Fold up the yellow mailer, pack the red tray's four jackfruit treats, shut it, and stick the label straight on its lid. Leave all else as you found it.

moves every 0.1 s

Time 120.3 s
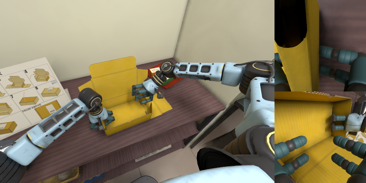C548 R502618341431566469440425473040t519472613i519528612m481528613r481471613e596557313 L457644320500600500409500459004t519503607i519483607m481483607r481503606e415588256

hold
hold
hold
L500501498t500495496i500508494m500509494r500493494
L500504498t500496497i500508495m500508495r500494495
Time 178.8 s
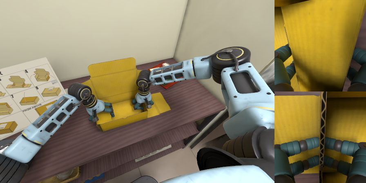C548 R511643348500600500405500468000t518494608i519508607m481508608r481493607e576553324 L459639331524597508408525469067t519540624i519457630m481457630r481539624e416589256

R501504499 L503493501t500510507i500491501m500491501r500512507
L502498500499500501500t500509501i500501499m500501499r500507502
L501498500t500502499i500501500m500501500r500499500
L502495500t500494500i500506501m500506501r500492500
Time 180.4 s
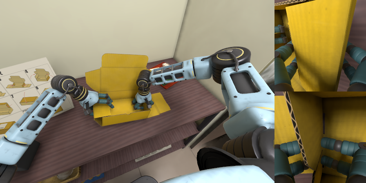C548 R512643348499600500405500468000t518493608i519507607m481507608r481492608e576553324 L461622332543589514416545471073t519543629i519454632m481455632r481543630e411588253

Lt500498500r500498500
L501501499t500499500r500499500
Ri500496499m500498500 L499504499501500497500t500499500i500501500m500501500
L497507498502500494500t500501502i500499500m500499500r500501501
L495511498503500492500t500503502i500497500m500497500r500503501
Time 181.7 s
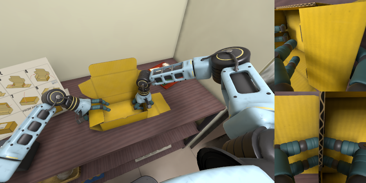C548 R511643348500600500405500468000t518493607i519508607m481508608r481493608e575553324 L455629329560577520427563476083t519550632i519451632m481452632r481551632e408595244

L489489496
L491486496i500496499
L493486497
hold
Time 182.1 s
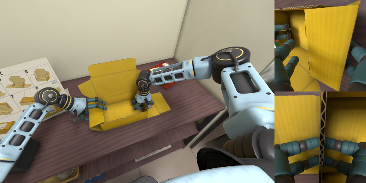C548 R511643348500600500405500468000t518494607i519508607m481508608r481493608e575553324 L453625328561576520428565475088t519552631i519448631m481448631r481553631e406594242

hold
hold
L500499500
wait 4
L500499498
Ri500496499r500504497
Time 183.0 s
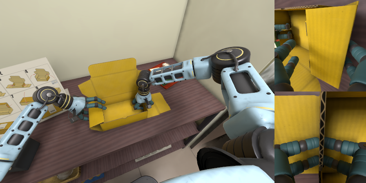C548 R511643348500600500405500468000t518494607i519508607m481508608r481493608e575553324 L452624328561576520428565475088t519552631i519448631m481448631r481553631e406593243

hold
hold
R501504499 L494497498
R501505499 L489493496
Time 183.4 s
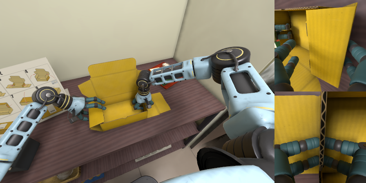C548 R511643348500600500405500468000t518494607i519508608m481508608r481493607e575553324 L451623328561576520428565475088t519552631i519448631m481448631r481553631e405593242

R501506499 L491485497500500502500
R501507499 L499480499499501504500
L510479503498501506500
L518482506498500506500
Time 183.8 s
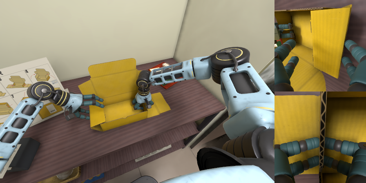C548 R512644348500600500405500468000t518494607i519508607m481507608r481493607e575553324 L451618328558579519425561475088t519552631i519448631m481448631r481553631e404591244

L523485507498500506500
L525488508499500505500
L525491508498500505500
L524494508498500505500r500499500
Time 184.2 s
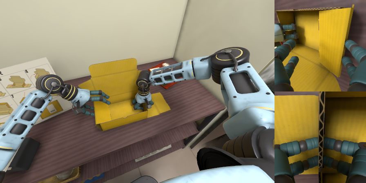C548 R511644348500600500405500468000t518494607i519508607m481508608r481493607e575553324 L457615330554582518422557474089t519553631i519448631m481448631r481553631e407588249

L520497506499500504500t500499500
L516501505r500496501
L513504503t500496501
L510506503t500494501r500493502
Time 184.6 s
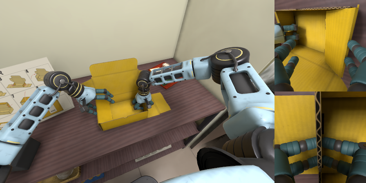C547 R512644348500600500405500468000t518494607i519507607m481508608r481493607e576553324 L462614332550585517419553473094t519558630i519448631m481448631r481558630e410587253

Rr500503499 L510508503r500491502
L511508503t500490502r500489502
Lt500489503r500487503
Lt500487503r500485503
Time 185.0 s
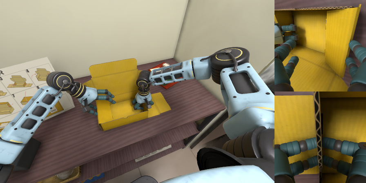C547 R512644349500600500405500468000t518494607i519508607m481508608r481493607e576553325 L463615332549586517419552473095t519559629i519448631m481448631r481560629e411587254

Lt500485503r500484503
Lt500484503r500482503
Lt500482503r500481503
Lt500481503r500479503
L506503501t500481503r500479503
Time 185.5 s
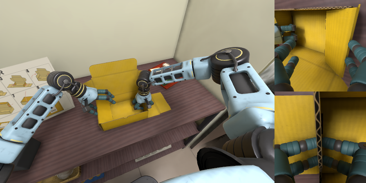C547 R512644349500600500405500468000t518494607i519508607m481508608r481493607e576553325 L463615333548586516418551473094t519558630i519448631m481448631r481558630e412586255

L499500498501500496500t500480503r500478503
R502504499499500499500 L495498497t499481502r500479502
R500499498497500499500 L496498497
R499497498496500498500 L501499499
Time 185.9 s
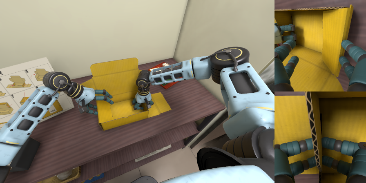C547 R512643348500600500405500468000t518494607i519508607m481508608r481493607e575553324 L461615331549586516419552473083t518547632i519448631m481448631r481547632e409587253

R499497498 L506499501t500493500r500490501
Ri500496498m500497498r500504498 L508499501t500498500r500495501
L508500501t500502500r500499500
L507501500t501504500r500501500
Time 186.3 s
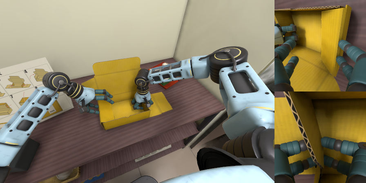C548 R511643347501600497405500468000t519493608i519508608m481508608r481492608e574553324 L462614331550585517419553473078t518542632i519448631m481448631r481542633e409587252

Lt501505500r500502500
L503501500t501504499r500502500
Lt500504499r500502500
Lt500503499r500501500
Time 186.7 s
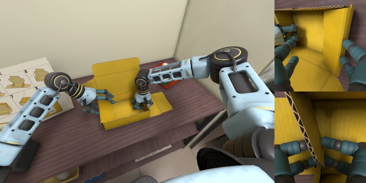C548 R511643347501600497405500468000t519493608i519508608m481508608r481492608e574553324 L463615331550585517420553473085t519549631i519448631m481448631r481549632e409587252

R499499498500500500500 Lt500503500r500501500
Lt500502500
Lr500499500
R500500499
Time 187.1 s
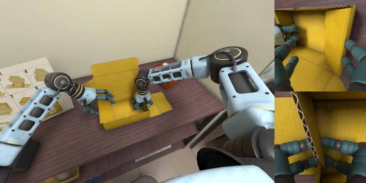C548 R511643347501600496405500468000t519493608i519508608m481508609r481492608e574553324 L463615331551585517420553473089t519552631i519448631m481448631r481552631e409587252

Ri500494496m500496497r500506496 Lr500498500
R502499499499500500500t500506495i500492494m500493495r500508494
R503499500498500499500i500491494r500509494
R506498500496500499500m500492495 Lr500497500
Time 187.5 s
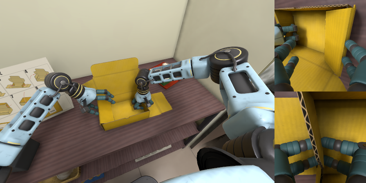C548 R511643347502600495405500468000t519493608i519507608m481508608r481493608e574553324 L463615331551584517420553473089t519553631i519448631m481448631r481553631e409587252

R507497500495500498500r500508494
R507497500495500498500
R506498500496500498500
R504500500
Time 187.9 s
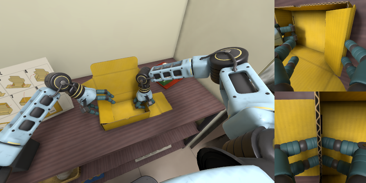C548 R514642347503599490405500468000t519493608i519507608m481507608r481494608e574553324 L463615331551584517420554473088t519552631i519448631m481448631r481551631e409587252

R502501499
R501503499 Lr500499500
R501503499
R501503499
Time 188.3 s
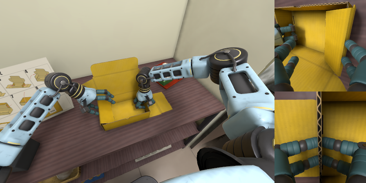C548 R514642348504599490405500468000t519493608i519507608m481507608r481494608e574554324 L463615331551584517420554473088t519552631i519448631m481448631r481552631e410587252

hold
hold
L502499500r500499500
L504499501
L506499502
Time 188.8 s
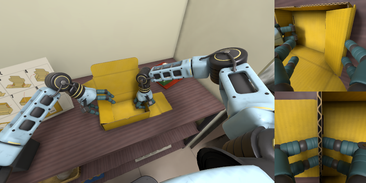C548 R514642348504599490405500468000t519494607i519507607m481507608r481494608e574554324 L463615332551584517420554473088t519552631i519448631m481448631r481552631e410587252

L507500502r500499500
L506500501
hold
hold
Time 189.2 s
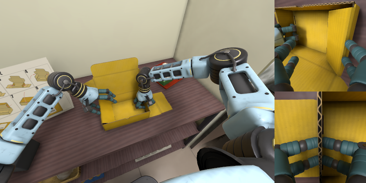C548 R514642348504599490405500468000t519494607i519507607m481507608r481494608e574554324 L465615332551584517420553473089t519553631i519448631m481448631r481552631e411587253

hold
R500502499501500500500 L497503498t500494500i500506500m500506500r500492501
R500502499502500501500 L493507496500500501500t500488493i500512493m500512493r500487491
R500502500504500501500 L492512496t500488492i500512492r500487490
R500502500504500501500 L494515496t500483485i500516485m500515485r500483484
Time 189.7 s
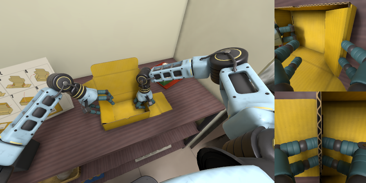C548 R514642348503600491405500468000t519494607i519507607m481507608r481494608e575553324 L463616332550585517420553473074t519545628i519455629m481455629r481545628e410588252

R501501500503500501500 L496516497500500501500t500486491i500514493m500514493r500486494
L497516498t500486497i500521495m500522494r500479496
R501502499 L497514499499500501500t500482493i500528487m500529486r500473488
L498513499t500483491i500527483m500528483r500473484
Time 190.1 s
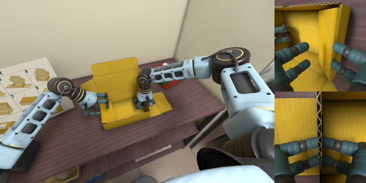C548 R514642348502600494405500468000t519494607i519507607m481507608r481494608e576553324 L461621331549585517419552473031t519525618i519478618m481478618r481524617e410589251

L500512499499501501500t500489492i500517487m500517487r500480487
L501510499t500484487i500515484m500515484r500481483
L500509499500500501500t500505497i500484502m500484502r500515502
L500508499t500516503i500476508m500477507r500522507
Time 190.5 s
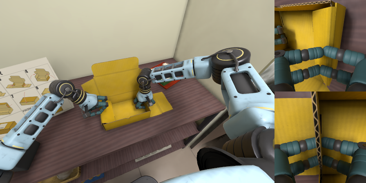C548 R514642348502600494405500468000t519494607i519507607m481507608r481494608e576553324 L461625331549586516418551473000t519510605i519497602m481494605r481506604e410590251

L499506499500499501500t500519507i500475510
R500500499 L500501499500500500500t500519507r500516506
Lt500517507r500514506
Lt500517507r500514506
